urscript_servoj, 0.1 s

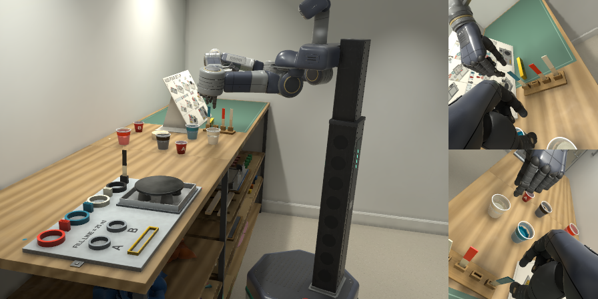R joints 18 87 -72 43 110 -90 -74, 593 -76 155, 0 0 -100, -18 98 0, 14, tips 15 26 125, 15 67 126, 6 44 74, -10 41 66, -22 39 60. L joints 45 93 -80 101 96 -62 -3, 475 74 173, 0 1 -100, -51 86 1, 14, tips 16 -26 125, 16 -68 126, 7 -44 74, -10 -40 66, -21 -39 60. Torso joints 567. Base. Camera -474 1727 538, 45 -84 -29, -87 -48 4
servoj([0.3057, 1.5242, -1.2541, 0.7422, 1.9243, -1.5754, -1.2857]) # right
rq_move(217) # right
set_thumb([0.015, 0.026, 0.125]) # right
set_index([0.015, 0.067, 0.126]) # right
set_middle([0.006, 0.044, 0.074]) # right
set_ring([-0.010, 0.041, 0.066]) # right
set_little([-0.022, 0.039, 0.060]) # right
servoj([0.7855, 1.6147, -1.4015, 1.7599, 1.6726, -1.0894, -0.0527]) # left
rq_move(217) # left
set_thumb([0.016, -0.026, 0.125]) # left
set_index([0.016, -0.068, 0.126]) # left
set_middle([0.007, -0.044, 0.074]) # left
set_ring([-0.010, -0.040, 0.066]) # left
set_little([-0.021, -0.039, 0.060]) # left
set_torso([0.567])
set_base([0.000, 0.000, 0.0000])

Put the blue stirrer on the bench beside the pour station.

servoj([0.3067, 1.5228, -1.2542, 0.7453, 1.9240, -1.5738, -1.2847]) # right
rq_move(218) # right
set_index([0.014, 0.067, 0.126]) # right
set_middle([0.006, 0.044, 0.075]) # right
set_little([-0.021, 0.038, 0.059]) # right
servoj([0.7546, 1.5992, -1.4083, 1.7465, 1.6655, -1.0797, -0.0657]) # left
set_index([0.015, -0.068, 0.126]) # left
set_middle([0.006, -0.044, 0.073]) # left
set_torso([0.568])
set_base([0.000, 0.000, -0.0003])
